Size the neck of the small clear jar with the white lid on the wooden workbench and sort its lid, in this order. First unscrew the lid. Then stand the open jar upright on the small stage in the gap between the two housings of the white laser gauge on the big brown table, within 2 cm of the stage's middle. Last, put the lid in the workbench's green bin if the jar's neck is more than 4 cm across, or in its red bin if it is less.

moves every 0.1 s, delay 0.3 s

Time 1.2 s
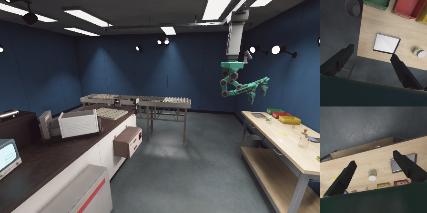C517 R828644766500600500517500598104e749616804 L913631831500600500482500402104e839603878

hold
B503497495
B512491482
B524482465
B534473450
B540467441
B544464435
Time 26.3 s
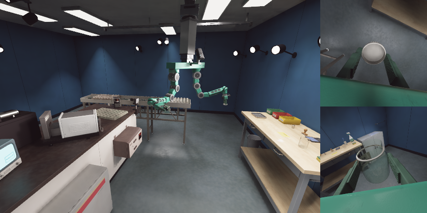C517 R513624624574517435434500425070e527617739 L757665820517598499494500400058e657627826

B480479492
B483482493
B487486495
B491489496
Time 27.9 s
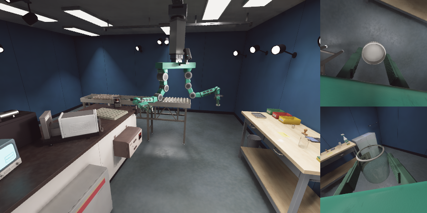C517 R470624627570517431429500429070e489617742 L726665807517598498487500401058e624627820

B486455487
B484451486
B484447486
B483444485
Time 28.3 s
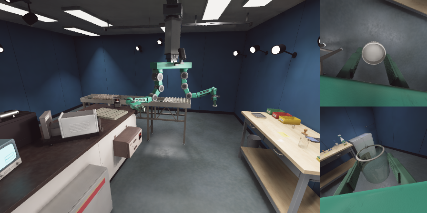C517 R443624625567517428427500432070e469617739 L705665794517598497483500401058e607627812

B482442484
B481439483
B480436482
B479434482
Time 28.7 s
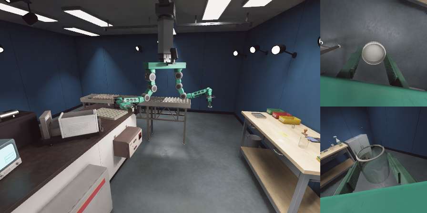C517 R414624624564517425424500435070e442617736 L684665782517598496479500402058e583627803

B479433482
B479432481
B478431480
B478430480
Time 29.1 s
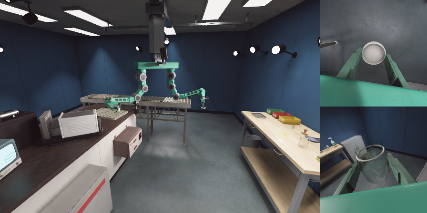C517 R371624624559517421420500440070e410617735 L650665765517598495473500404058e555627794

B478430481
B478430481
B478430481
B478430481
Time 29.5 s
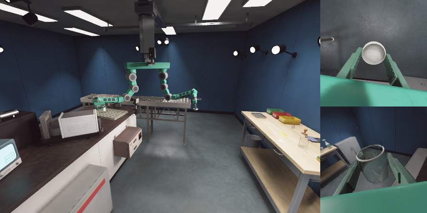C517 R330624627554517418417500445070e376617735 L617666751516598494468500405058e524627785

B478431481
B479432481
B479435481
B480436482
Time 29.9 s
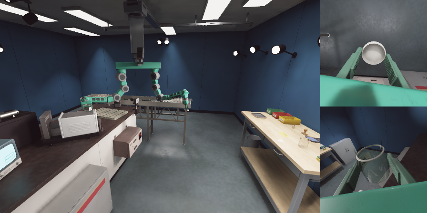C517 R294624632550517415414500449070e341617738 L587665741516598493463500407058e492627779

B481439483
B482442484
B483444485
B484447485
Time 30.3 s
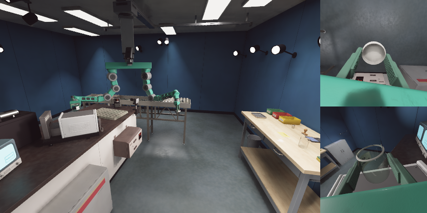C517 R253624640545517412411500455070e310617742 L552666730516598492457500410058e463627775

B484450486
B485454487
B487458488
B489462490
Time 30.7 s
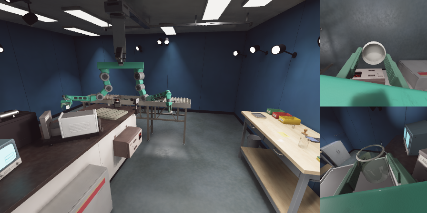C517 R224624647541517410409500459070e285617747 L527666724515598492453500412058e439627772

B490466491
B491471492
B492475493
B494479494
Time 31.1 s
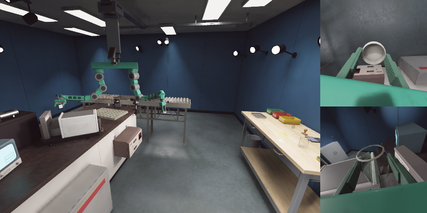C517 R205624652538517409408500461070e266617751 L510666721515598491451500413058e421627772

B496484496
B497489497
B498495498
hold
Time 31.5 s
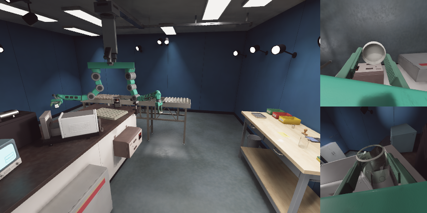C517 R193624656537517409407500463070e256617753 L499666719515598491449500414058e411627771

hold
hold
hold
R501503500
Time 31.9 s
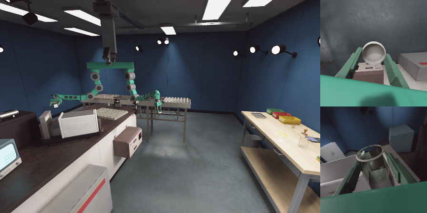C517 R192624656536517408407500463070e255617754 L498665719515598491449500414058e410627771

R503508499
R506516498
R507522496
R508530492
R509536488
